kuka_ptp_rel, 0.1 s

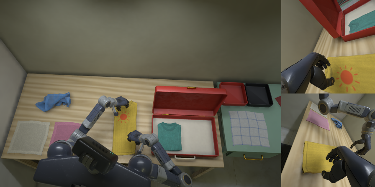R joints 87 56 -110 126 70 -62 -29, 307 -135 883, -1 2 -100, 37 93 1, 38, tips 15 20 124, 21 74 126, 4 74 126, -13 74 122, -28 76 109. L joints 5 38 -33 81 33 -76 -17, 545 -9 888, 0 -3 -100, -66 75 -2, 38, tips 15 -20 124, 21 -73 125, 4 -73 125, -12 -74 122, -28 -76 110. Torso joints 586. Base. Camera -120 -215 2450, 46 6 -89, 17 -99 3

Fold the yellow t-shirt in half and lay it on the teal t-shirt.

R: PTP_REL {A1 -0.63, A2 -1.30, A3 0.69, A4 -0.88, A5 -2.20, A6 0.31, A7 3.35}
R: GRIP(43.2)
R: SET_thumb({thumb_x -0.1, thumb_y -1.2, thumb_z 0.0})
R: SET_index({index_x 0.0, index_y 1.5, index_z 0.0})
R: SET_middle({middle_x 0.0, middle_y 1.0, middle_z 0.0})
R: SET_ring({ring_x 0.0, ring_y 1.3, ring_z 0.0})
L: PTP_REL {A1 1.53, A2 -3.18, A3 -0.01, A4 4.40, A5 -2.40, A6 -1.03, A7 1.95}
L: GRIP(43.1)
L: SET_thumb({thumb_x 0.0, thumb_y 0.9, thumb_z 0.0})
L: SET_index({index_x 0.0, index_y -1.2, index_z 0.7})
L: SET_middle({middle_x 0.0, middle_y -0.9, middle_z 0.3})
L: SET_ring({ring_x 0.0, ring_y -1.5, ring_z 0.0})
L: SET_little({little_x 0.0, little_y -1.4, little_z 0.0})
